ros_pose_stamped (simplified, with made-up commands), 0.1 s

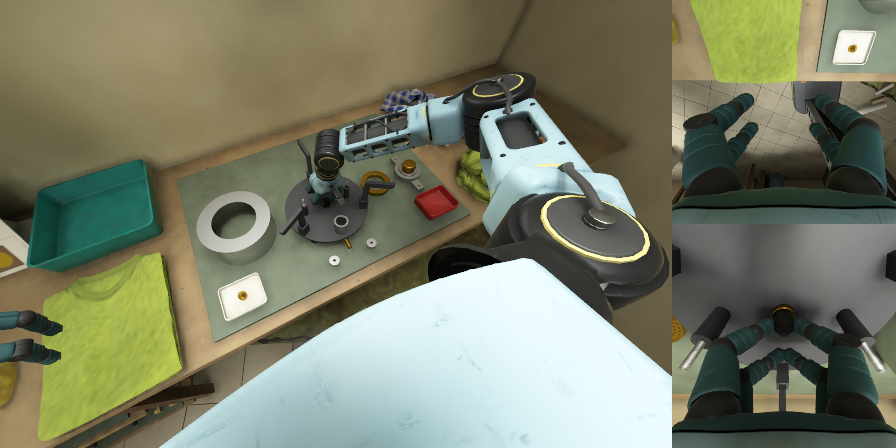R 507 -260 74, 22 -2 -97, 9 100 0, 15, tips 18 -15 130, 19 16 131, -19 6 127, -19 -5 127. L 346 294 313, 0 -3 -100, -11 -99 3, 62, tips 19 39 131, 19 -39 131, -19 -39 131, -19 39 131. Base. Head -34 59. Camera 109 -38 664, 43 -29 -86, -56 -83 0
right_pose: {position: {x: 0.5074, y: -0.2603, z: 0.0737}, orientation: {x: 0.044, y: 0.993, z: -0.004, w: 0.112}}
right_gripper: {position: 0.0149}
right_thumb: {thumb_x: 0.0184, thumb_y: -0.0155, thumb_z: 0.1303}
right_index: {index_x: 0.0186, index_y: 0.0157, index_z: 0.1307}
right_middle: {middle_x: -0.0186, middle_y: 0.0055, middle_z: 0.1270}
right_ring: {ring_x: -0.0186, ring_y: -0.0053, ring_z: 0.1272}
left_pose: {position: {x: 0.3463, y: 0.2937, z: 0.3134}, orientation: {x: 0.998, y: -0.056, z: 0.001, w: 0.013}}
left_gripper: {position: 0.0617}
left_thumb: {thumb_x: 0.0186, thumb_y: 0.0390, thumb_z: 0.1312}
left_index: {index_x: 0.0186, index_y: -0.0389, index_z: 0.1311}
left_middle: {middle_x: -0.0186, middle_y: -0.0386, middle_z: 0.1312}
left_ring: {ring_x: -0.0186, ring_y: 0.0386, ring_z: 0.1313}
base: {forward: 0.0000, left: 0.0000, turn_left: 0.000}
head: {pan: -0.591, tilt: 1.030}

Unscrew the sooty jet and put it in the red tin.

right_pose: {position: {x: 0.5045, y: -0.2498, z: 0.0745}, orientation: {x: -0.286, y: 0.952, z: 0.033, w: 0.106}}
right_gripper: {position: 0.0001}
right_thumb: {thumb_x: 0.0185, thumb_y: 0.0012, thumb_z: 0.1232}
right_index: {index_x: 0.0186, index_y: -0.0089, index_z: 0.1187}
right_middle: {middle_x: -0.0186, middle_y: -0.0081, middle_z: 0.1195}
right_ring: {ring_x: -0.0186, ring_y: 0.0083, ring_z: 0.1197}
left_pose: {position: {x: 0.3463, y: 0.2941, z: 0.3133}, orientation: {x: 0.998, y: -0.056, z: 0.001, w: 0.013}}
left_gripper: {position: 0.0621}
left_thumb: {thumb_x: 0.0186, thumb_y: 0.0392, thumb_z: 0.1312}
left_index: {index_x: 0.0186, index_y: -0.0384, index_z: 0.1312}
left_middle: {middle_x: -0.0186, middle_y: -0.0384, middle_z: 0.1312}
left_ring: {ring_x: -0.0186, ring_y: 0.0389, ring_z: 0.1313}
base: {forward: -0.0001, left: 0.0000, turn_left: 0.000}
